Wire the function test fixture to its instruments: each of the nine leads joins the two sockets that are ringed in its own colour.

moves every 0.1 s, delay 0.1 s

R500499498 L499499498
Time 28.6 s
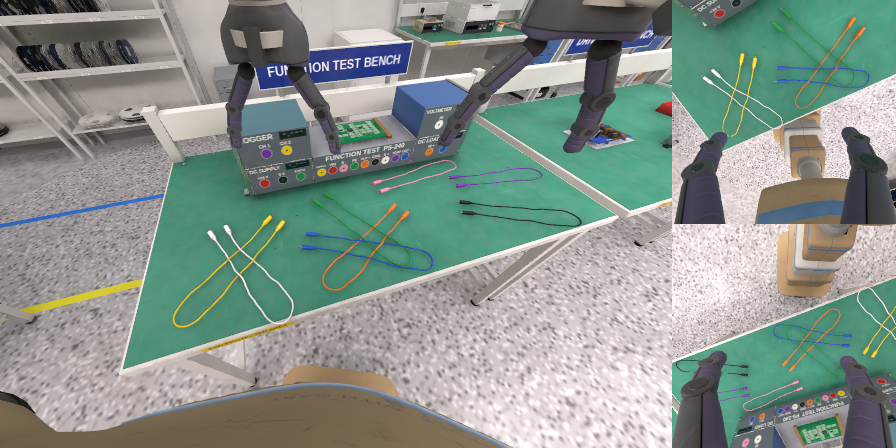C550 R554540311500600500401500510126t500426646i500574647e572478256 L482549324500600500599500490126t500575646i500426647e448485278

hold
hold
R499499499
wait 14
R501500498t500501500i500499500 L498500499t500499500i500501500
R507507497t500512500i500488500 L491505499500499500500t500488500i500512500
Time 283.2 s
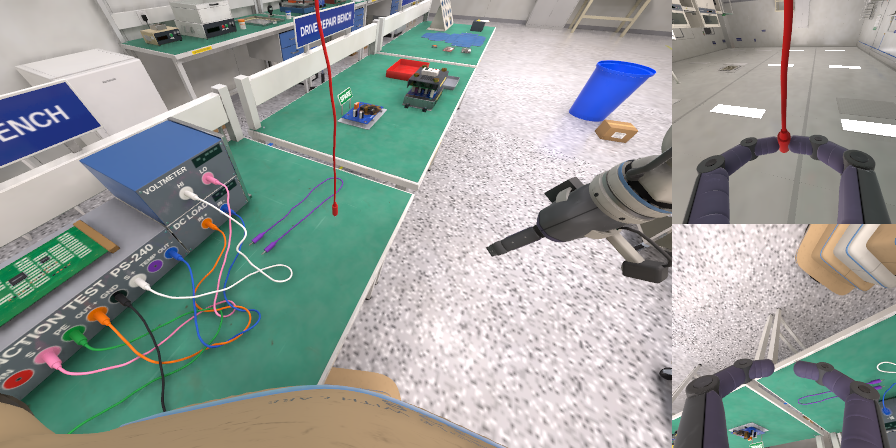C550 R570582301489596527408500462018t500482630i500517630e626516262 L504419326566467568428500570007t500512630i500488631e426486282

L501545502492503509500t500487493i500522483
L499547498491504509500t500485491i500524480
L495547492491504510500t500484490i500527478e486510507
L492548486490504510500t500482488i500529475e479505501
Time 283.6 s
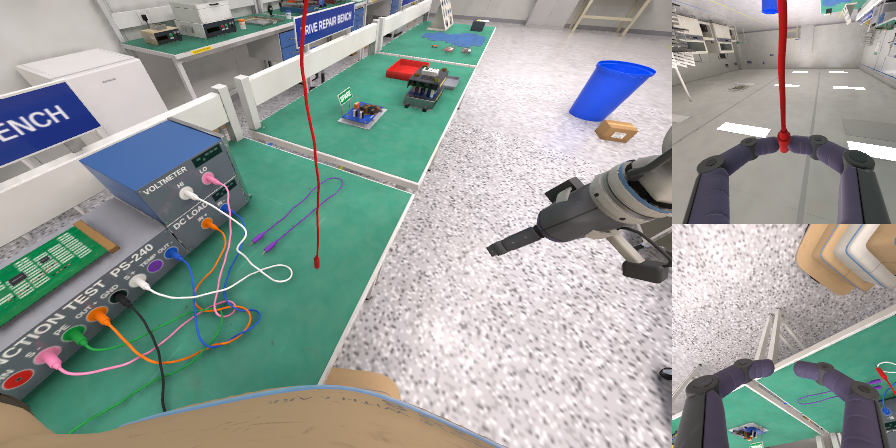C550 R570582301489596527408500462018t500482630i500517630e626516261 L506439328572483567432500573007t500512630i500488630e422491288

L488548480490504511500e471501493
L485549475490504511500e465499487
L481547471491504511500e462499481
L479544468492504511500e461498476
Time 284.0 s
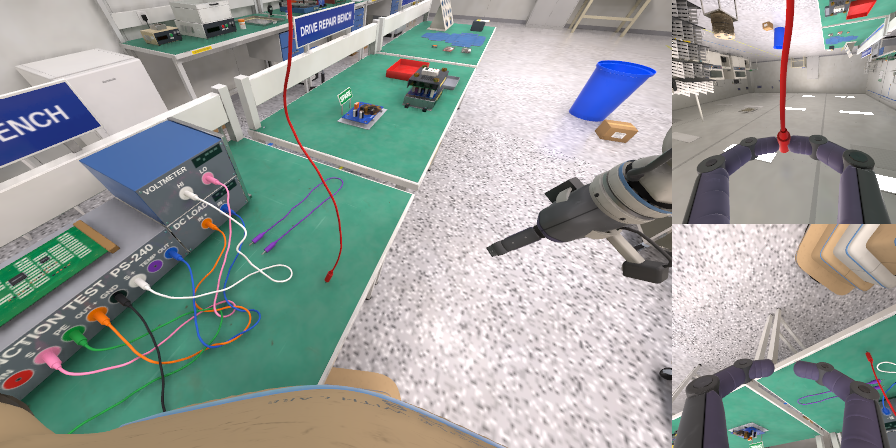C550 R570582301489596527408500462018t500482630i500517630e626516261 L502460320577502564436500577007t500512630i500488630e410493285

L477542466492504510500e462500474
L476540465492503510500e467504478
L477538467493503509500e472505480
L479534469494503508500e476507483
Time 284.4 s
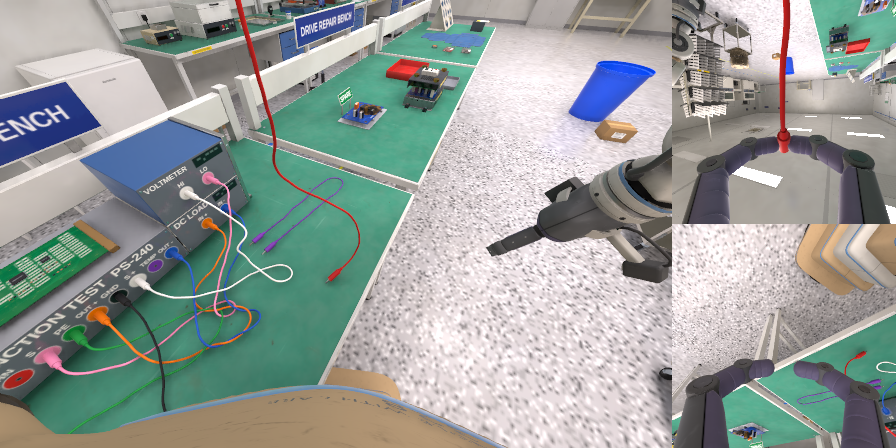C550 R570582301489596527408500462018t500482630i500517630e626516262 L493479307578519560439500579007t500512630i500488630e395493276

L483528474495502507500e482507488
L487521480497501506500
L493511488498501503500
L498503495
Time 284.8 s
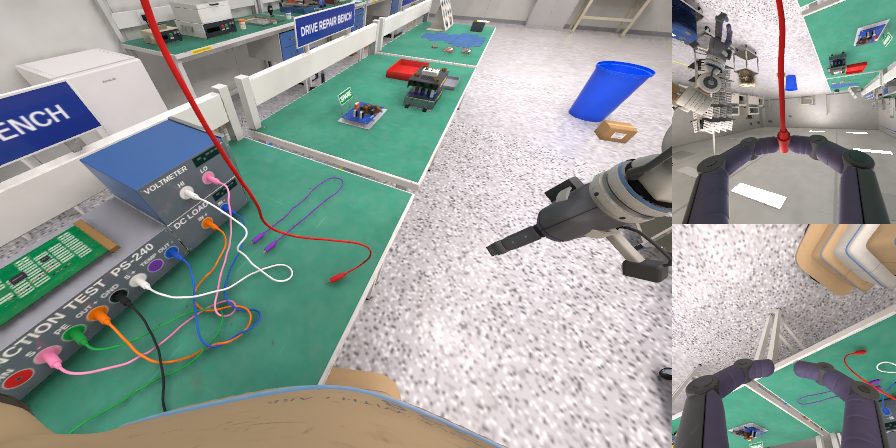C550 R570582301489596527408500462018t500482630i500517630e626516262 L485492297577530556441500581007t500512630i500488630e386495270

Lt500483489i500527478
Lt500487492i500523483
Lt500490494i500518487
Lt500492496i500516490
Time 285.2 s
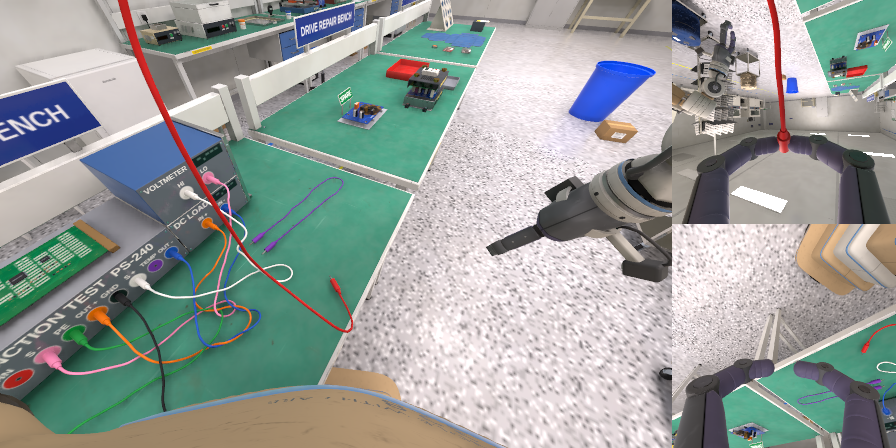C550 R570582301489596527408500462018t500482630i500517630e626516262 L485493296577531556441500581007t500512630i500488631e386496270

L499498498
L498499498i500516489
hold
hold
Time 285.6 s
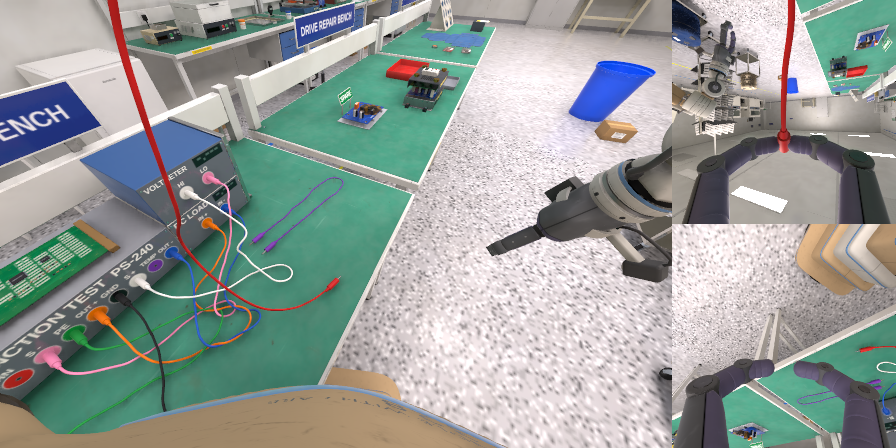C550 R570582301489596527408500462018t500482630i500517630e626516262 L485493296577531556441500581007t500512630i500488631e385496269

hold
hold
hold
hold
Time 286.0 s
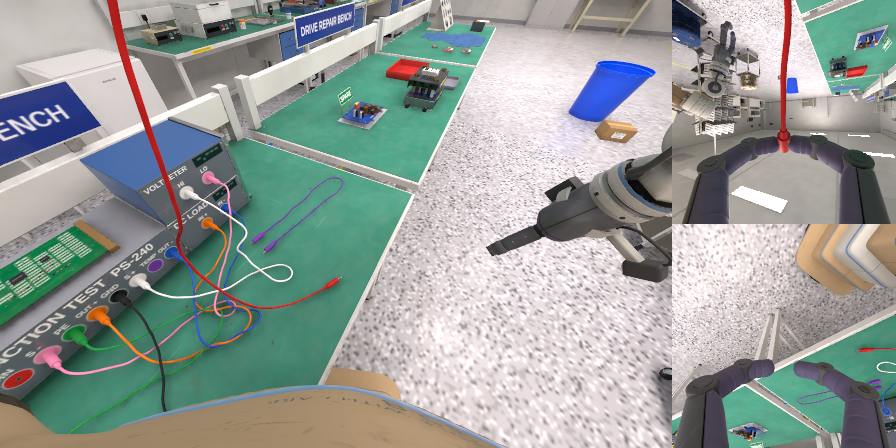C550 R570582301489596527408500462018t500482630i500517630e626516262 L484493296577531555441500581007t500512630i500488631e385496269

B500500501
B500500506
B499499514
B498499524
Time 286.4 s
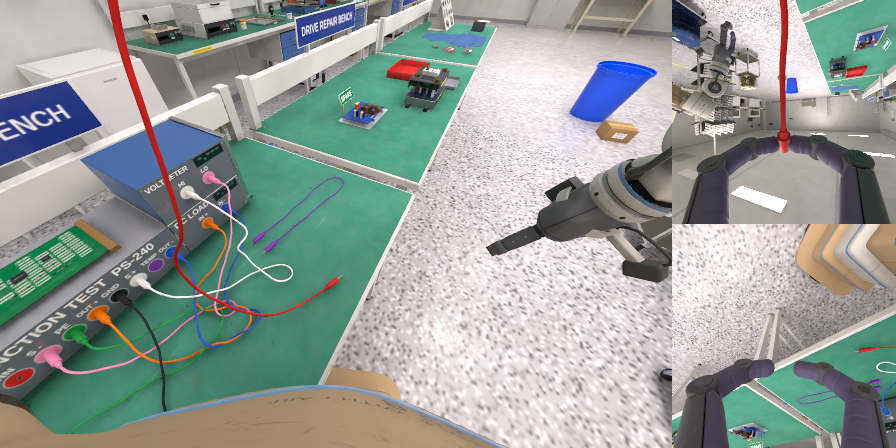C550 R570582301489596527408500462018t500482630i500517630e626516262 L484493296577531555441500581007t500512630i500488631e385496269

B497499533
L499498498 B497498541
B497498548
B496498555
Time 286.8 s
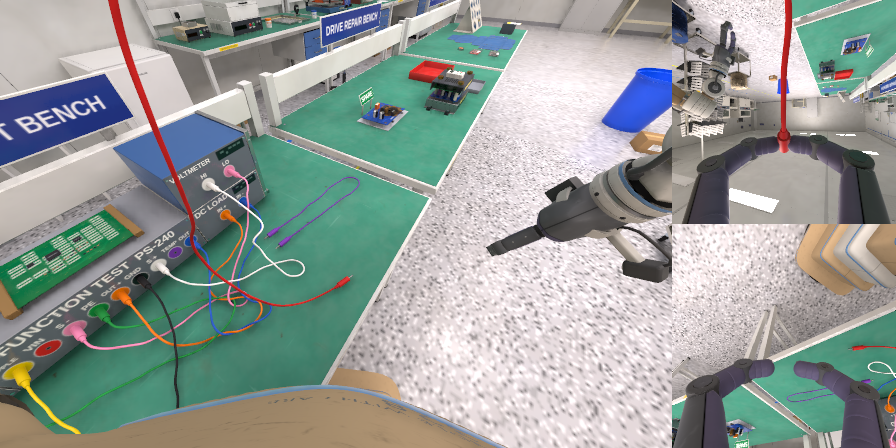C550 R570582301489596527408500462018t500482630i500517630e626516262 L484493295577531555442500581007t500512630i500488631e385496269

B496498562
B495497569
B495497573
B494496579
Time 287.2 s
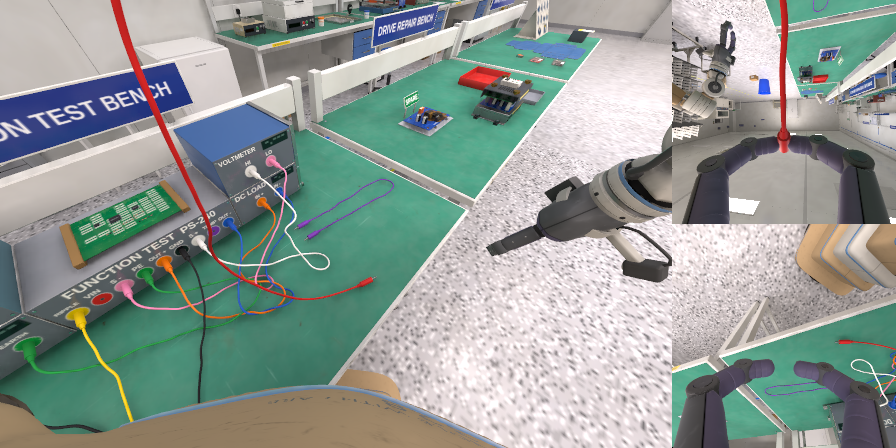C550 R570582301489596527408500462018t500482630i500517630e625516265 L484493295577531555441500581007t500512630i500488631e384496266

B494496580
B494496584
B494497585
B494497584
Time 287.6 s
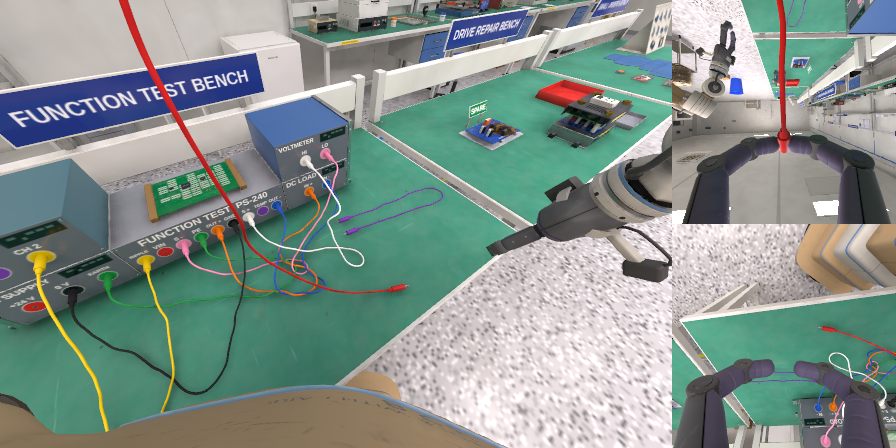C550 R570582301489596527408500462018t500482630i500517630e626516262 L484493295577531555441500581007t500512630i500488631e385496269

B494496585
B495496583
B495497579
B494497578
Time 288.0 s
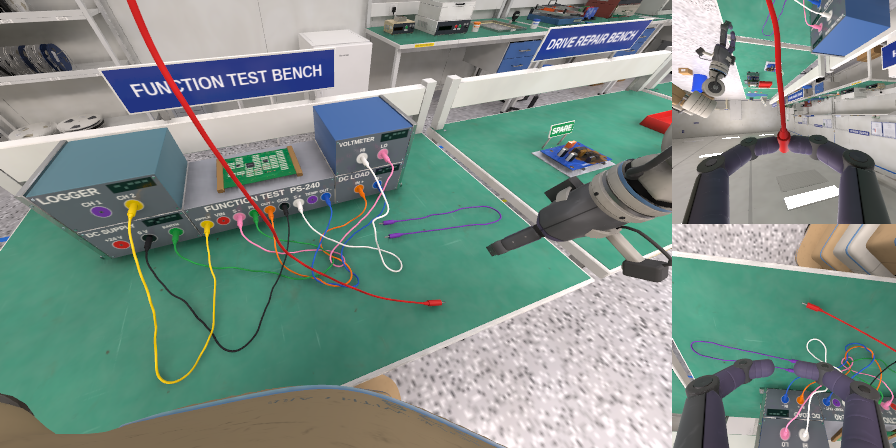C550 R570582301489596527408500462018t500482630i500517630e626516262 L484493296577531555442500581007t500512630i500488631e385496269

B494497572
B495497566
B496497563
B496498556
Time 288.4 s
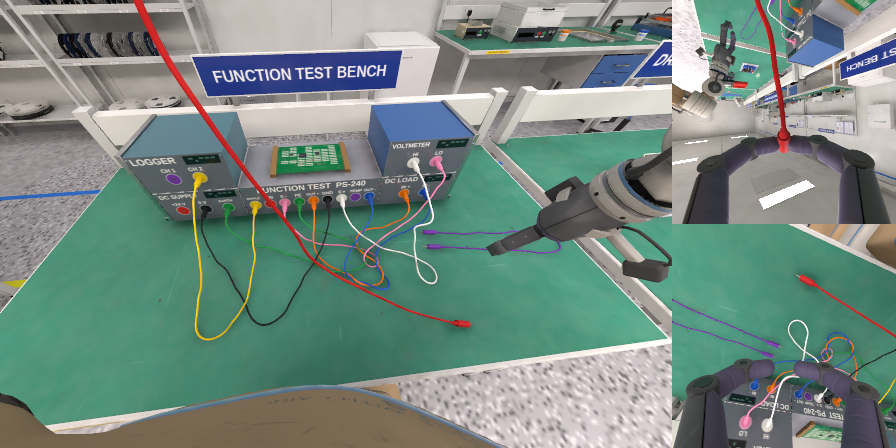C550 R570582301489596527408500462018t500482630i500517630e626516262 L484493295577531555442500581007t500512630i500488631e385496269

B497498547
B497498539
B498499531
B499499522
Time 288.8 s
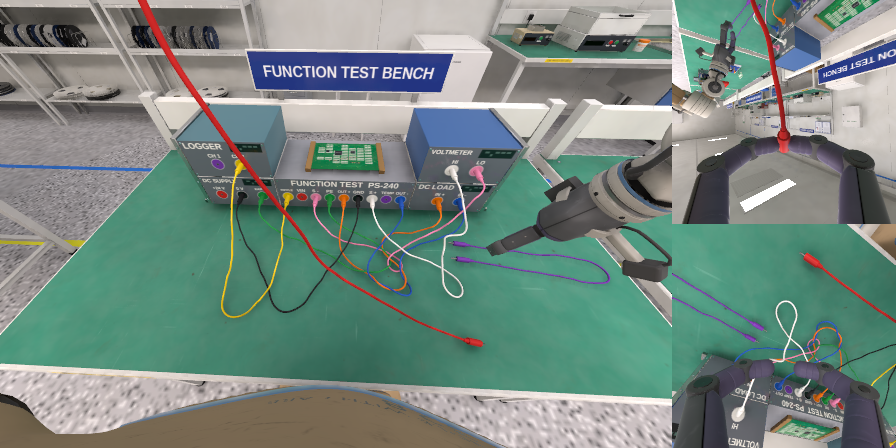C550 R570582301489596527408500462018t500482630i500517630e626516262 L484493296577531555441500581007t500512630i500488631e385496269

B499499513
hold
hold
hold
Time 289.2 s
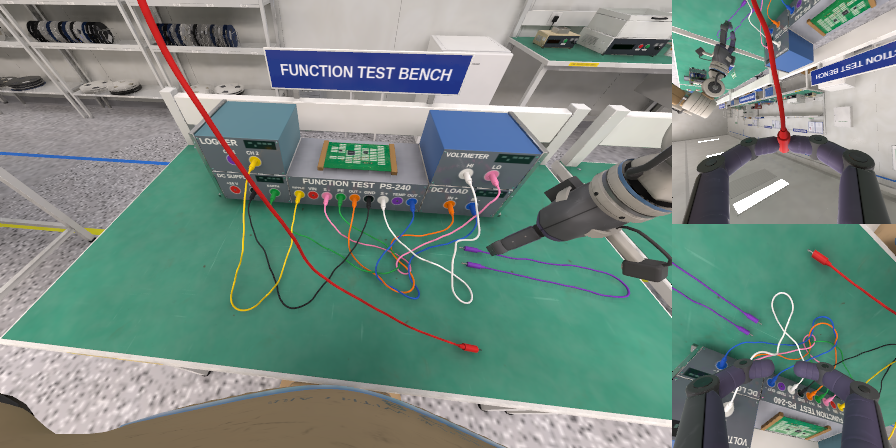C550 R570582301489596527408500462018t500482630i500517630e626516262 L484493296577531555441500581007t500512630i500488631e385496269

hold
hold
hold
hold
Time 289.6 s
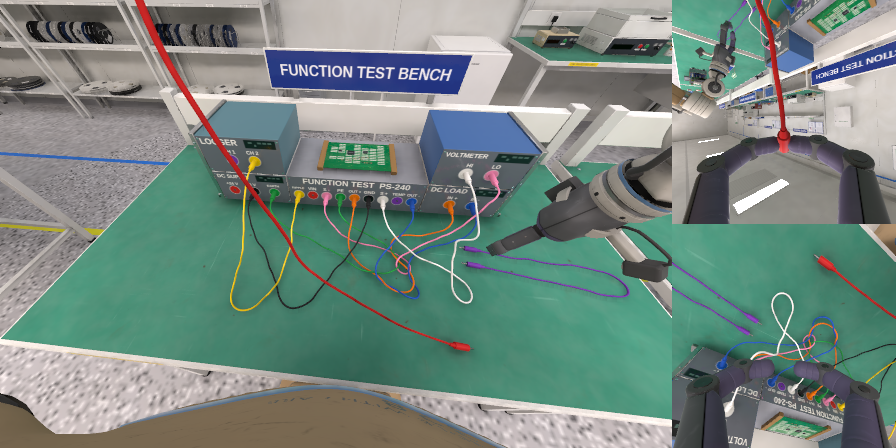C550 R570582301489596527408500462018t500482630i500517630e626516262 L484493296577531555441500581007t500512630i500488631e385496269

hold
hold
hold
hold
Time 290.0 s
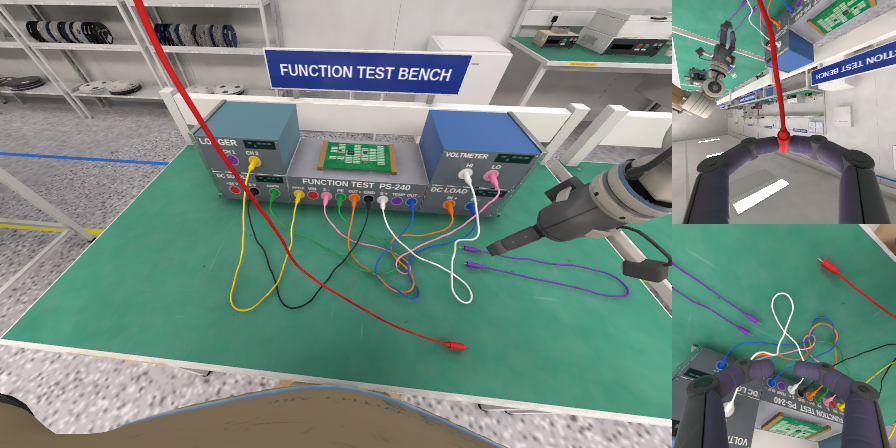C550 R570582301489596527408500462018t500482630i500517630e626516262 L484493296577531555441500581007t500512630i500488631e385496269

hold
hold
Lt500492495i500515490
hold
